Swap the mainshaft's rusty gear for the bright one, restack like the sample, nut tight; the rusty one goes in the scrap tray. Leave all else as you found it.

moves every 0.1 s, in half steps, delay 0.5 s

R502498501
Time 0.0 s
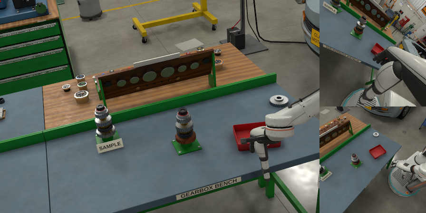C532 R564762549501600500492500600136t521485675i530648677m506649678r482650673l460647646e667665540

hold
Ri501500500m501500500r500485502l500497502
Ri503500500m502500500r501441491l502469509
Ri503500500m503500500r502417458l509424494
Rr503431425l510414454
Rr502469435l506446436
Rl501487452
Rr501500492l499502479
Ri501500500r501500497l501500495
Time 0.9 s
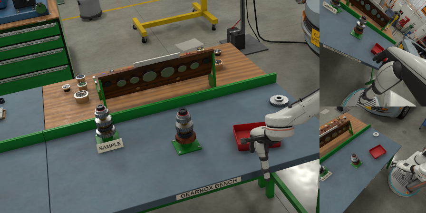C532 R564762549501600500492500600136t521485675i532648677m507649678r483607670l462626654e668665540

Rl501500497 B500504500
Rl501500497 B499513500
Rl501501498 B498525500
Rl501501498 B497538500
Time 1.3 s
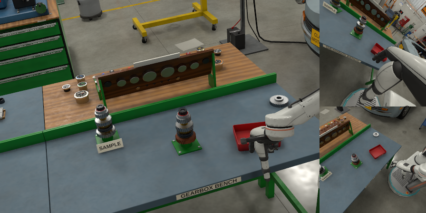C532 R564762549501600500492500600136t521484675i533648677m509649678r485557596l469555591e667665540

B496548500
B496556500
B495561501
B495563501
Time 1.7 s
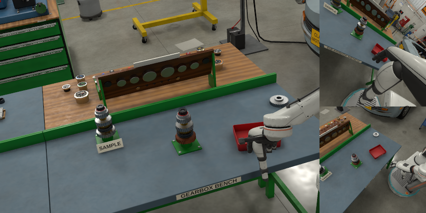C532 R561762548500600500492500600136t521484675i534648677m509649678r486557594l469555586e665665539

B495562500
B496559500
B496553500
B497544500
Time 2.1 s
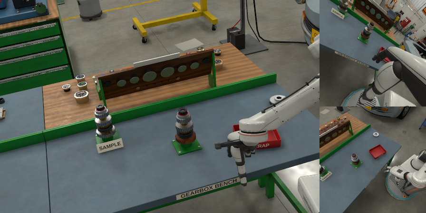C532 R540762545500600500492500600136t521484675i534648677m509649678r486557594l470556585e646665536

B497535500
B498523500
B499511500
hold
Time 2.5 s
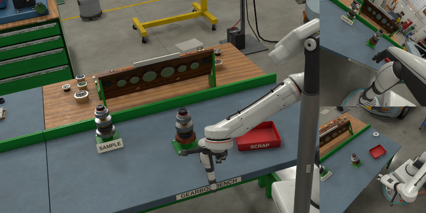C532 R513762541501600500492500600136t521484675i534648677m509649678r486557594l470556585e619665532

hold
hold
hold
hold
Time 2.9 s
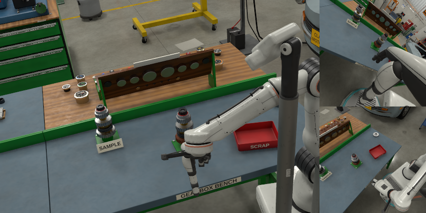C532 R500762538501600500492500600136t521484675i534648677m509649678r486557594l470556585e604665530

hold
hold
R502482508t500504501i500493501m500496500
R502466518500498500500t500510501i500487501m500490500
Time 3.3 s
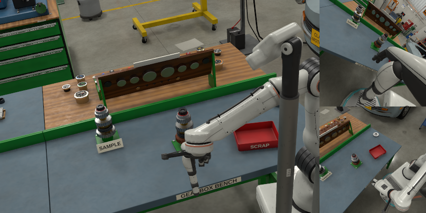C532 R500762539501600500492500600136t521484675i534648677m509649678r486557594l470556585e603665530

R501458537500496500500t500511501i500486500m500488500
R499458556500496500500t500513500i500489500m500488500
R496462577500496500500t500512500i500489500m500488500
R496468592500494502500t500512500i500494500m500488500
R498474599502494501500t500506500i500495500m500490500
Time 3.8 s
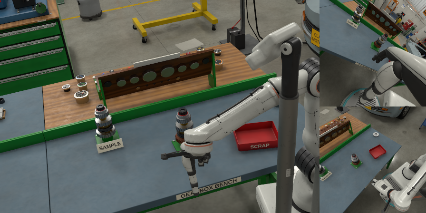C532 R500761539501600500492500600136t521485675i534646678m509648678r486557594l470556585e603665530

R498478601502494501500t500505500i500496500m500495500
R497482604502492501500t500503500i500497500m500499500
R497486606502492501500t500513500i499493500m500495499r500501497l500500497
R497488606502492501500t500502500i500499500m500498500r499500500l500499500
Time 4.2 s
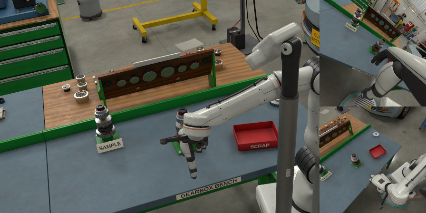C532 R499752550501600499489501599108t522502677i534629678m509632678r486557594l470556585e608665531

R495490604504492501500i500501500m501500500r500500501l500500501
R497492604504492501500m500502501r500500502l500500502
R497492604502492501500m500501500
R497494604502492501500t500499500
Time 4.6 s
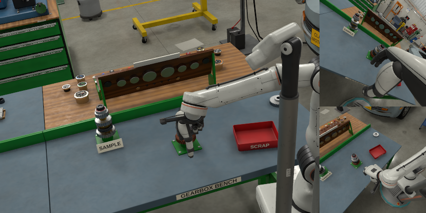C532 R498747572501600499483501599092t522509677i534622678m509623678r486557594l470556585e610665531

R497496604502492501500
R495498604503492503500
R495498604505494503500
R497498604504494501500
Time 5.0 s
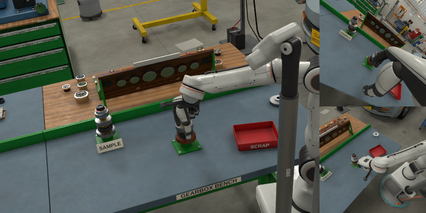C532 R496745595501600499477501597089t522512677i534622678m509622678r486557594l470556585e606665533

R497498604502494501500
R496498602502494501500
R497500596502494501500
R496500577
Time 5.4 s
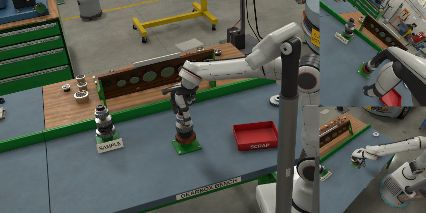C532 R495744617501600498471502596089t521511677i534622678m509622678r486557594l470556585e599666538

R498500552
R500498525
hold
R500500498502500501500
